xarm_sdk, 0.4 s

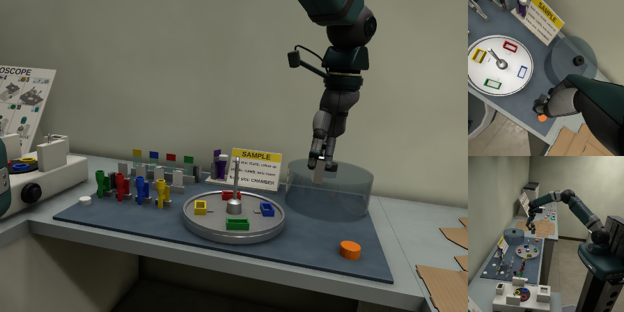R 361 -495 153, -55 23 -80, 74 -32 -60, 0, tips 32 48 118, 20 42 63, 5 44 116. Base. Camera -186 -270 313, 96 -12 -26, -10 -99 7
arm.set_servo_cartesian([360.8, -494.8, 152.7, -143.4, 0.3, 66.9])
arm.set_gripper_position(0)
arm.move_thumb(32.3, 48.2, 118.0)
arm.move_index(20.2, 41.7, 63.2)
arm.move_middle(5.3, 44.3, 116.0)
base.move(0.0, 0.0, 0.0)

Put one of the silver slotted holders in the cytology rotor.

arm.set_servo_cartesian([389.0, -419.5, 195.5, -142.8, -0.1, 78.9])
arm.move_thumb(26.1, 48.3, 118.2)
arm.move_index(20.2, 41.6, 63.2)
arm.move_middle(4.4, 44.3, 116.0)
